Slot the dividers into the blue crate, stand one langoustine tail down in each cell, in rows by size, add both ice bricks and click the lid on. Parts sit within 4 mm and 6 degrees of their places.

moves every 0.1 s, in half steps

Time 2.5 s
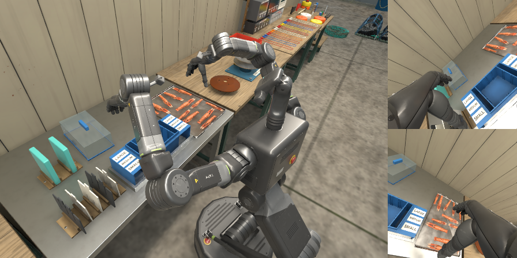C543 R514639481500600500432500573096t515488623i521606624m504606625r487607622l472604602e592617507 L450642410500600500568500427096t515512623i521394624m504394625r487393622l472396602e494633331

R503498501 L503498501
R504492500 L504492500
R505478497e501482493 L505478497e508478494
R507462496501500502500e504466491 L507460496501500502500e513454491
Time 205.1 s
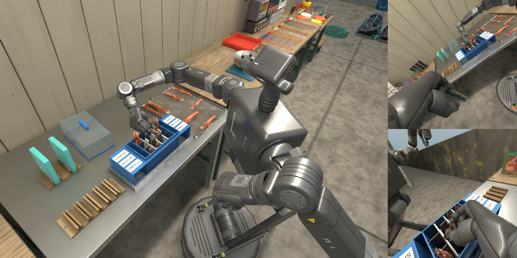C543 R466688445572569492490500401005t515532624i515561626m506544574r490540566l478540559e493652517 L531631322500600500582500443009t515470624i516435626m506457574r490460566l479460559e602631278

Rt500504500i501494500
R501500502t500502499i500497499m500500499
R505500502500500504500m500500498r500500499l501500499
R510500502500500509500m500500497r500501498l501500498
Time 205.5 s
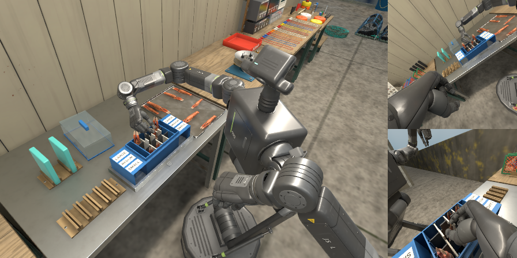C543 R466688445571570492490500401005t515532624i516559626m506544574r490540566l479540559e494652518 L531631322500600500582500443009t515470624i516435626m506457574r490460566l479460559e602631278

R514498502501500511500
R517498503500500509500m500500498r500501498
R514498502499500507500
hold
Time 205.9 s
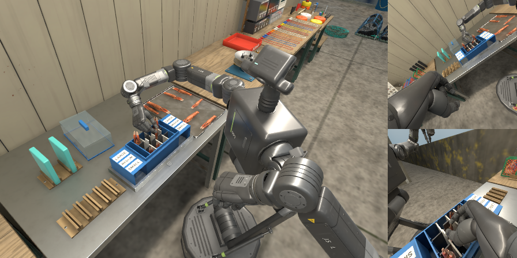C543 R469688445567574492490499401005t515532624i516559625m506544571r490541563l479540557e497651521 L532631322500600500582500443009t515470624i516435626m506457574r490460566l479460559e602631278

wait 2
Rt500498500i501500500
Ri501500500
Rt501497500i499500500
Rt500497500i499500500
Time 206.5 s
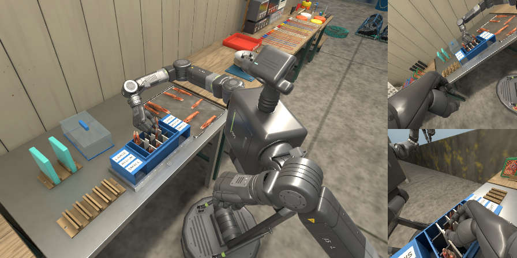C543 R469688445566574492490499401007t515530624i516559625m506544571r490541563l479540557e497651521 L532631322500600500582500443009t515470624i516435626m506457574r490460566l479460559e602631278

Rt500497500
Rt499497500
Rt499497500
Rt499497500
Rt499497500
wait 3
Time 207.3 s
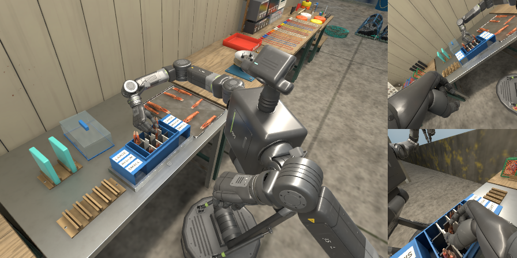C543 R469688445566574492490499401013t514523624i516559626m506544571r490541563l479540557e497651521 L531631322500600500582500443009t515470624i516435626m506457574r490460566l479460559e602631278

hold
R499500498
R500498496
R500498496
R500498496501500502500
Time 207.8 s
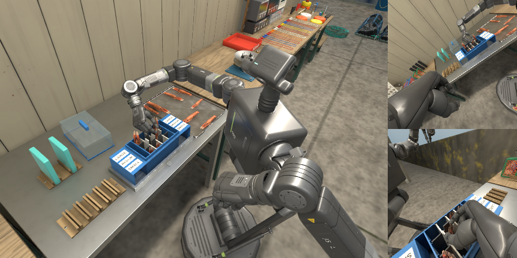C543 R469688444566574492490499401013t514523624i516559626m506544571r490541563l479540557e496651521 L531631322500600500582500443009t515470624i516435626m506457574r490460566l479460559e602631278

hold
R500498496
hold
R497494499
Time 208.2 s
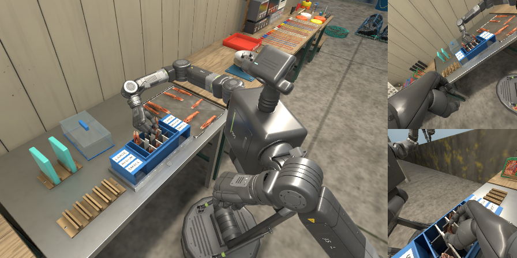C543 R469688444566575492490499401013t514523624i516559626m506544571r490541563l479540557e496651521 L531631322500600500582500443009t515470624i516435626m506457574r490460566l479460559e602631278

R492480502
R484462504
R463454507502500499500
R446454509e474482471
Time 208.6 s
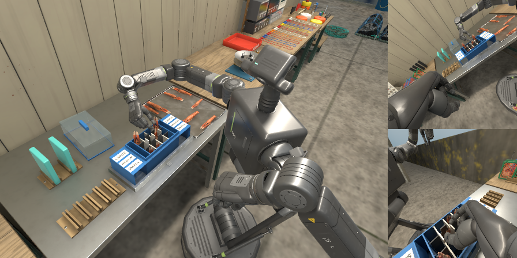C543 R464681445566575493489500401013t514523624i516559626m506544571r490541563l479540557e494649519 L532631322500600500582500443009t515470624i516435626m506457574r490460566l479460559e602631278

R446464509e473482469
R459472507e481486476
R478486505
R493492504
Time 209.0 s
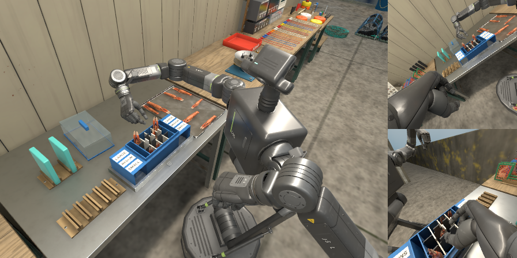C543 R457676446566575493489500401013t514523624i516559626m506544571r490541563l479540557e490647514 L531631322500600500582500443009t515470624i516435626m506457574r490460566l479460559e603631278

hold
R501498502
hold
R504498500503500505500t501504500i499506500m500500502r500500502l500500502
R513494498502500513500
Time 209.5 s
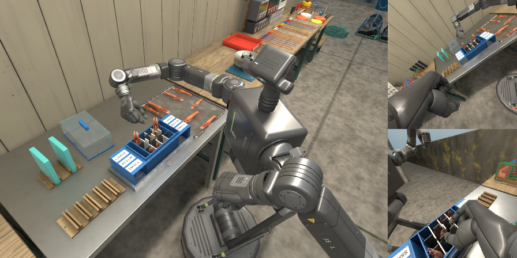C543 R457676446565575494490500401013t514524624i516560625m506544571r490541564l479540557e490646514 L531631322500600500582500443009t515470624i516435626m506457574r490460566l479460559e603631278

R519490497503500523500t501504500m500500502r500500502
R521488498503502532500i500503500m500500501r500499501
R524488499503500537500m500499501
R524490499504500538500
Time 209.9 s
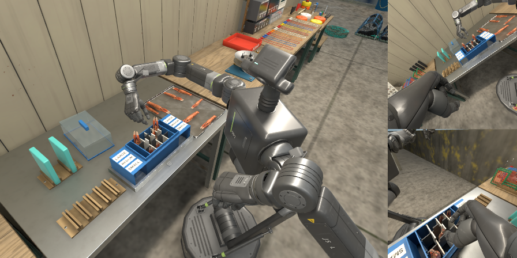C543 R460674446549587495489500401012t515528624i515565625m506544574r490540566l479540559e496644520 L531631322500600500582500443009t515470624i516435626m506457574r490460566l479460559e603631278

R523490497505500540500
R523490497505500540500
R523490497504500538500
R523490497502500539500
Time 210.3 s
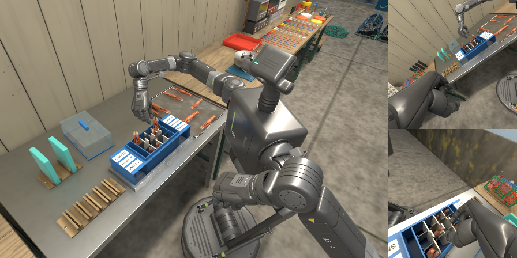C543 R464673445522598498489501401012t515528624i515566625m506543574r490540566l479540559e503642527 L532631322500600500582500443009t515470624i516435626m506457574r490460566l479460559e603631278

R523492497502500539500
R524494499504500538500
R524494499505500540500
R523494497505500540500
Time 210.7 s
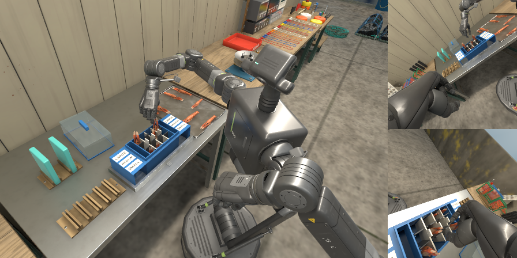C543 R468672445494600501489500401012t515528624i515566625m506543574r490540566l479540559e510641533 L532631322500600500582500443009t515470624i516435626m506457574r490460566l479460559e603631278

R523494497504500538500
R521496498503500537500
R521496496503500532500
R519494497504500525500
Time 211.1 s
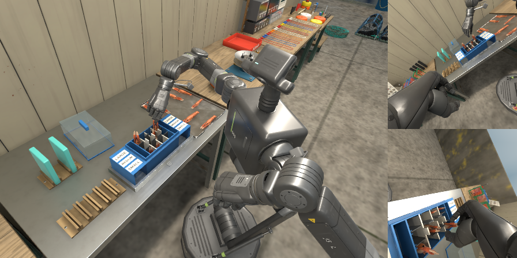C543 R472671444468595504489500401012t515528624i515566625m506543574r490540566l479540559e516641536 L532631322500600500582500443009t515470624i516435626m506457574r490460566l479460559e603631278

R514494497502500517500
hold
hold
hold
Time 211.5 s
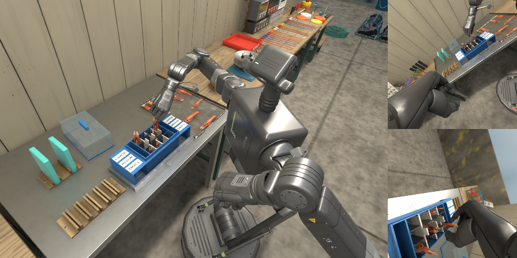C543 R474670444461592505489500401012t515528624i515566625m506543574r490540566l479540559e518641537 L532631322500600500582500443009t515470624i516435626m506457574r490460566l479460559e603631278

hold
hold
R496502502
hold
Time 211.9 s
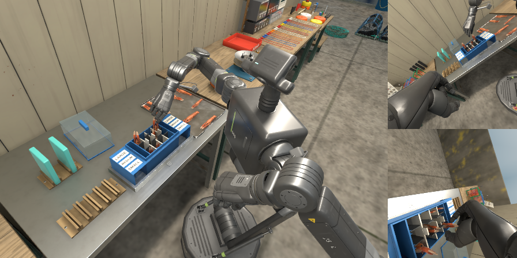C543 R473670444461592504489500401012t515528624i515566625m506543574r490540566l479540559e518641537 L532631322500600500582500443009t515470624i516435626m506457574r490460566l479460559e603631278

hold
R497500499
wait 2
R489518501
R480538501
